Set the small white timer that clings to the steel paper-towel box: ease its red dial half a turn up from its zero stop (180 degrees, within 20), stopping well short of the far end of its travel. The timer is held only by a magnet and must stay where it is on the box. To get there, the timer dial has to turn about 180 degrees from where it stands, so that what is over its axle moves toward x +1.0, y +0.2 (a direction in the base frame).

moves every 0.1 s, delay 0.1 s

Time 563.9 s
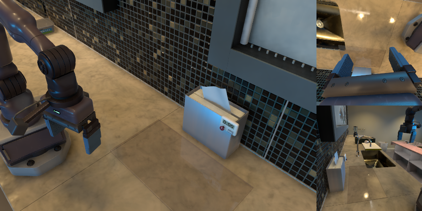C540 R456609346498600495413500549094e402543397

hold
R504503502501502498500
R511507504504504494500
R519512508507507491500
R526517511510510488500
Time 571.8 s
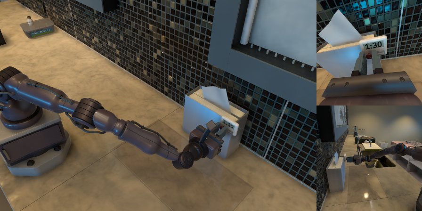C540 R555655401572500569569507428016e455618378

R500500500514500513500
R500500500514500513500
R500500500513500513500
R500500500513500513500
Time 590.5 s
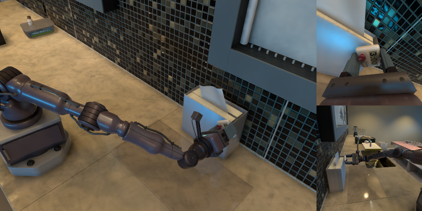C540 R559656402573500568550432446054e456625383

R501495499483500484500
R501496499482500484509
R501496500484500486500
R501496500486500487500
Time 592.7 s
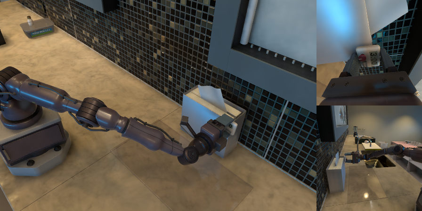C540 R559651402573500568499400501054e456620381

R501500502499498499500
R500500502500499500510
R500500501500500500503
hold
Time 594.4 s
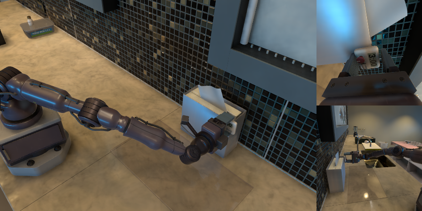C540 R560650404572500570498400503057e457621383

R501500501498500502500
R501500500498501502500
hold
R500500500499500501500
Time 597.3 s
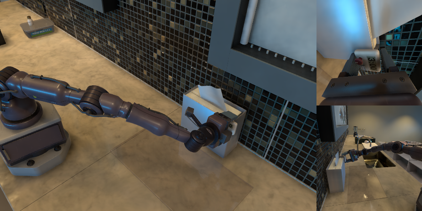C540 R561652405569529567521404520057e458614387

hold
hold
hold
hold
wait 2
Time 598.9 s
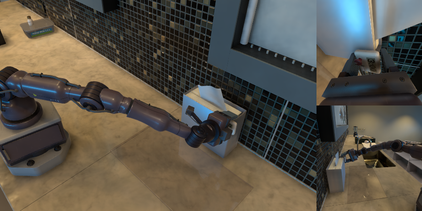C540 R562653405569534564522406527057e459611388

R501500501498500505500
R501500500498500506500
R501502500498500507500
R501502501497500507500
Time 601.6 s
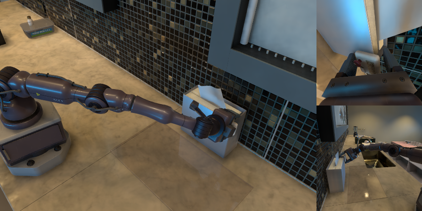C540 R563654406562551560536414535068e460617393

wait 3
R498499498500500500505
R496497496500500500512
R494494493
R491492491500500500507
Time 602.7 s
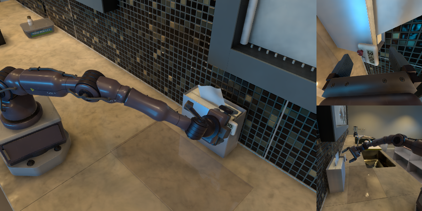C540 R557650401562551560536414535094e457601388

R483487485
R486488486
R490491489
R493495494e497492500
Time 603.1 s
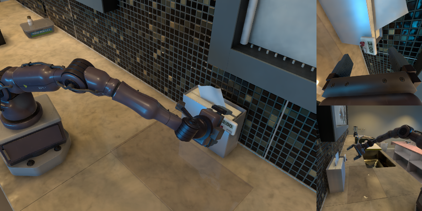C540 R550643393562550560536414535094e452590383

R497497497
hold
hold
R500501500
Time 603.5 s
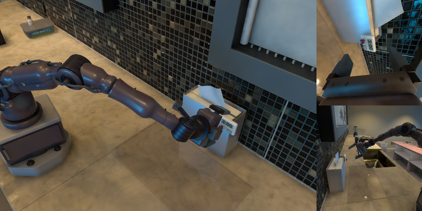C540 R548642392562551560536414535094e451588383

hold
hold
hold
hold
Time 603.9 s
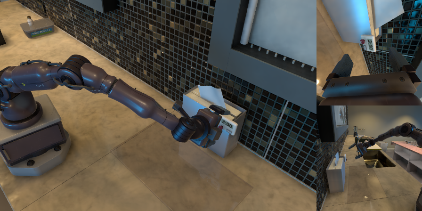C540 R548642392562551560536414535094e451588383

hold
hold
hold
hold
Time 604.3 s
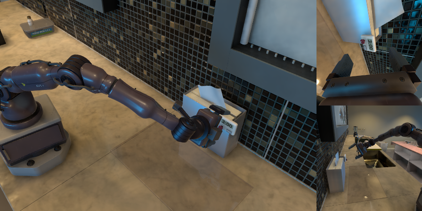C540 R548642392562551560536414535094e451588383

done
